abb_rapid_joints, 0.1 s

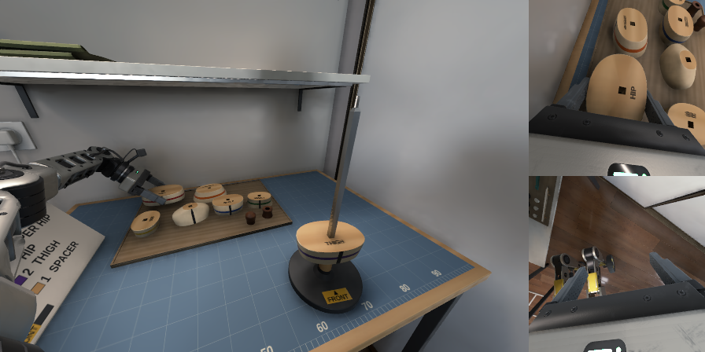R joints 149 85 -124 129 -71 107 -135, 287 -337 860, 0 0 -100, 0 -100 0, 110. L joints 104 77 -119 34 -29 83 -92, 439 620 792, 52 -48 -70, -68 -74 0, 89. Torso joints 198. Base. Head 28 24. Camera 122 44 1105, 81 43 -41, 47 -88 0
T_ROB_R: MoveAbsJ [149.5,85.4,-124.3,128.9,-70.5,106.6,-135.0], vmax, fine, tool0;
T_ROB_R: g_MoveTo 110.0;
T_ROB_L: MoveAbsJ [104.3,76.6,-119.5,34.4,-29.4,83.3,-91.6], vmax, fine, tool0;
T_ROB_L: g_MoveTo 89.0;
Set_torso [197.6];
Set_base [0.0,0.0,0.0];
Set_head [28.0,23.9];

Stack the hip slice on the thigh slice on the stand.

T_ROB_R: MoveAbsJ [149.5,85.4,-124.3,129.0,-70.6,106.6,-135.0], vmax, fine, tool0;
T_ROB_L: MoveAbsJ [110.5,76.8,-118.4,35.2,-34.9,86.1,-87.5], vmax, fine, tool0;
T_ROB_L: g_MoveTo 79.0;
Set_base [-0.1,0.0,0.0];
Set_head [28.0,24.0];
